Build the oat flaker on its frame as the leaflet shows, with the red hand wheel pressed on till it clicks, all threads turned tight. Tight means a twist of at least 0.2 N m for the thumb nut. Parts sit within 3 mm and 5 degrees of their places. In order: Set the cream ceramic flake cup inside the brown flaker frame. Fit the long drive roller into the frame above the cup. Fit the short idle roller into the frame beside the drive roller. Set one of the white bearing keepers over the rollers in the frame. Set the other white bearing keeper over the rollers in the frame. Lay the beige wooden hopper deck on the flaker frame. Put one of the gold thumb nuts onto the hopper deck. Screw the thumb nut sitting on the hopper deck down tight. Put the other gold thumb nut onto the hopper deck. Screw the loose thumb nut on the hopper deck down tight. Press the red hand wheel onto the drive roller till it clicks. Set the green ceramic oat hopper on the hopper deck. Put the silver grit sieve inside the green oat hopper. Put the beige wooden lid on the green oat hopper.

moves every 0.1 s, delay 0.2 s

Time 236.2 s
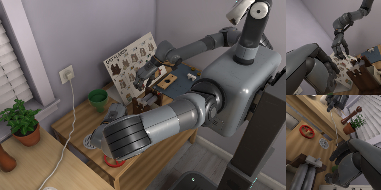C543 R497711492483598510416491446034t517522624i526572625m506572624r487540567e608667534 L473704437516577562480564426000t523456580i524452624m506456575r487460567e485616340

R506500521498518502500
R508500521497518502500
R510500522497518503500
R511500521497518503500
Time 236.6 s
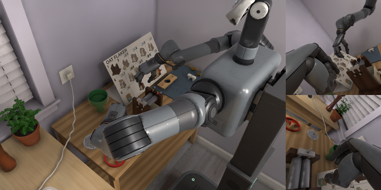C543 R499711502483598510405486471034t517522624i526572625m506572624r487540567e616671532 L473704437516577562480564426000t523456580i524452624m506456575r487460567e485616340

R512501521497517502500e518506494
R513500521498517502500e518504494
R514500521498518502500
R515500520497518502500
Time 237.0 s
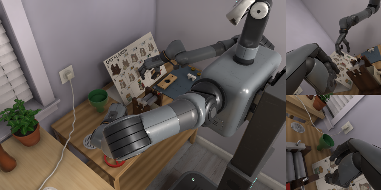C543 R505711511482598511402482498034t517522624i526572625m506572624r487540567e624674530 L473704437516577562480564426000t523456580i524452624m506456575r487460567e485616340

R516500521497518502500
R516500521497518502500
R517500521498518502500
R517500520498518502500
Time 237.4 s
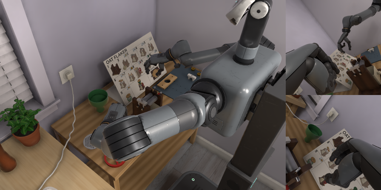C543 R511711520482598511406480526034t517522624i526572625m506572624r487540567e632677526 L473704437516577562481564426000t523456580i524452624m506456575r487460567e485616340

R518501520497518502500
R518500520497518502500
R519500521498517502500e512502493
R519500520498517502500e512501494
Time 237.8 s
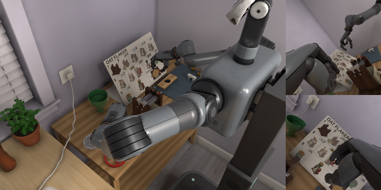C543 R519711529482598512417479551034t517522624i526572625m506572624r487540567e638679521 L473704437516577562481564426000t523456580i524452624m506456575r487460567e485616340

R519501520497518502500
R520501519497518502500
R520502519497518502500
R520503518497518502500
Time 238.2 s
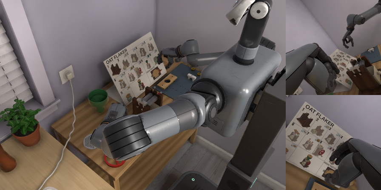C543 R528712538482598512434479572034t517522624i526572625m506572624r487540567e643681518 L473704437516577562480564426000t523456580i524452624m506456575r487460567e485616340

R520504518497518501500
R521505517497518501500e506503493
R520506517498518502500e506503493
R521507516498518502500
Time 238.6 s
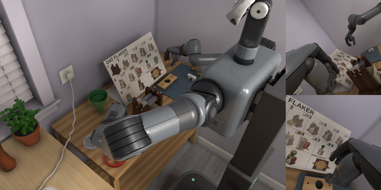C543 R537713546483598512457481588034t517522624i526572625m506572624r487540567e646683514 L473704437516577562480564426000t523456580i524452624m506456575r487460567e485616340

R521507515497518502500
R521509514497518502500
R521510514497517502500
R522511513497518501500
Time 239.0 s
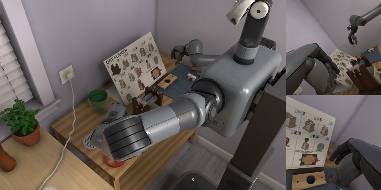C543 R546716552483598513483484597034t517522624i526572625m506572624r487540567e648686510 L473704437516577562481564426000t523456580i524452624m506456575r487460567e485616340

R522512512497518501500
R522513512498518502500e501506492
R522514512498518502500e501505493
R522515510497518502500
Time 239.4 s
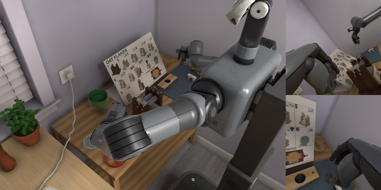C543 R556722558484598513510488599034t517522624i526572625m506572624r487540567e649689505 L473704437516577562480564426000t523456580i524452624m506456575r487460567e485616340

R522516509497518502500
R522517509497517502500
R523519508497517502500
R523520507497518501500
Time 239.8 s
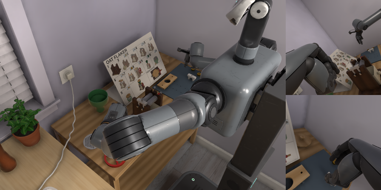C543 R566729562484598513537494593034t517522624i526572625m506572624r487540567e649692501 L473704437516577562480564426000t523456580i524452624m506456575r487460567e485616340

R523520506497518501500e498506492
R521519505498516502500
R518517504498513501500
R513513503498510501500
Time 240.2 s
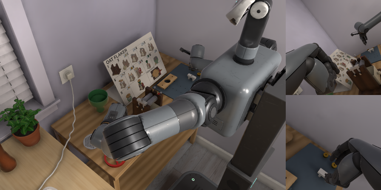C543 R575737565485598513559499580034t517522624i526572625m506572624r487540567e648695497 L473704437516577562480564426000t523456580i524452624m506456575r487460567e485616340

R508508502499506501500
hold
hold
hold
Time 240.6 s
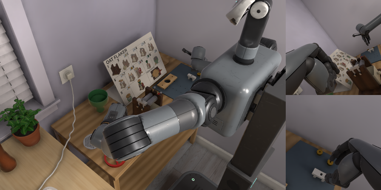C543 R579741565485598513567501574034t517522624i526572625m506572624r487540567e648696495 L473704437516577562480564426000t523456580i524452624m506456575r487460567e485616340

R498510501
R497521502500500499500
R496526503
R496526503
R496523503501499500500e495502502
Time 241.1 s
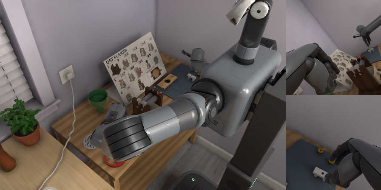C543 R579747566486598513567500574034t517522624i526572625m506572624r487540567e645698495 L473704437516577562480564426000t523456580i524452624m506456575r487460567e485616340

R497519502e496501503
R498514502
R498510501
R499505500
